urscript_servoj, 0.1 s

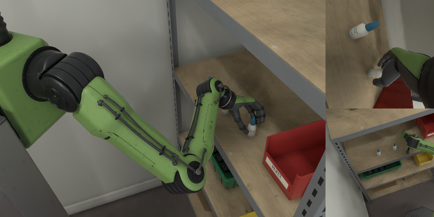R joints 1 43 106 -81 14, 456 -490 1075, -17 -55 -82, 96 -29 0, 45, tips 15 17 125, 21 77 126, 4 77 125, -13 78 122. Torso joints 905. Camera -252 -585 1792, 63 39 -67, 46 -88 -9
servoj([0.0239, 0.7424, 1.8583, -1.4188, 0.2474])
rq_move(135)
set_thumb([0.015, 0.017, 0.125])
set_index([0.021, 0.077, 0.126])
set_middle([0.004, 0.077, 0.125])
set_ring([-0.013, 0.078, 0.122])
set_torso([0.905])

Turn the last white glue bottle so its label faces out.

servoj([0.0149, 0.7445, 1.8494, -1.3981, 0.2517])
